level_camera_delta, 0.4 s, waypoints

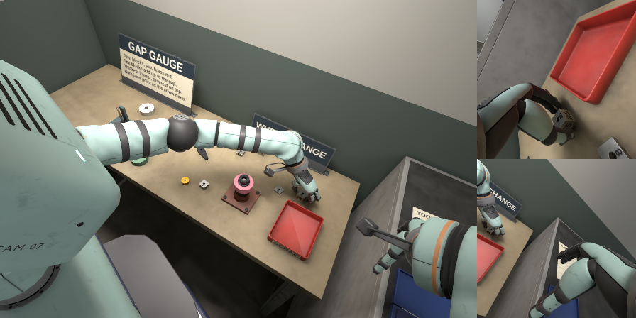R 302 413 147, 0 100 0, 75 0 66, 81, tips 13 -10 103, 18 89 104, 3 90 105. L 255 665 403, 12 98 13, -74 0 67, 38, tips 13 -14 105, 18 -65 105, 3 -65 105. Base. Camera 1507, 6 78 63, 100 -8 0

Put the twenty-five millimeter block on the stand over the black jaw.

R500500500500500500500 L500504500500500499488t500491500i500509500m500508500 B500500500
